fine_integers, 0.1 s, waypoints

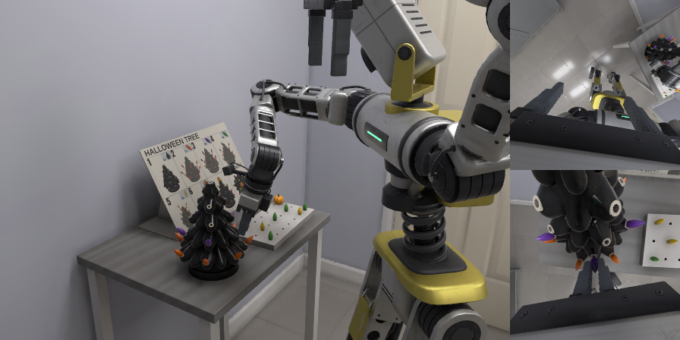R 361 -197 131, 25 -16 -96, -39 -92 5, 12. L 280 195 591, 0 0 -100, 0 -100 0, 110. Base. Camera 480 864 669, -13 -93 -34, -99 14 0
36138,-19677,13072,29474,-5949,4240,1235,28035,19495,59058,31415,0,3,11000,0,0,0

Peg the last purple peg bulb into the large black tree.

36364,-19848,12661,29491,-6092,4214,33,28026,19442,59011,31413,-1,6,11000,-45,-10,2
